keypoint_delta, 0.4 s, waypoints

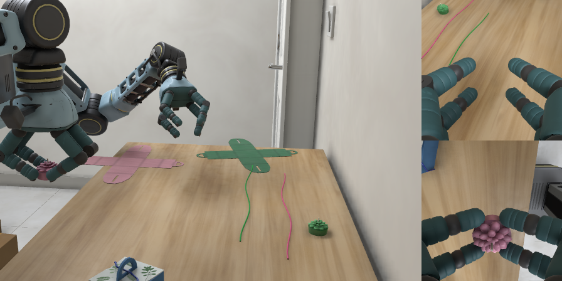R -226 244 637, 0 100 0, -99 0 11, 12, tips 19 -13 108, 19 14 108, -19 15 108, -19 -15 108. L -48 254 1006, 26 57 -78, -95 0 -32, 32, tips 19 24 131, 19 -24 131, -19 -24 131, -19 24 131. Base. Camera 1237, 0 27 96, 100 -1 0

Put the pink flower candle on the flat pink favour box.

R524523579494499500503499499t500501500i500498499m500498499r500502499 L395544621556462488554459514t500500500i500500500m500500500r500500500 B500500500
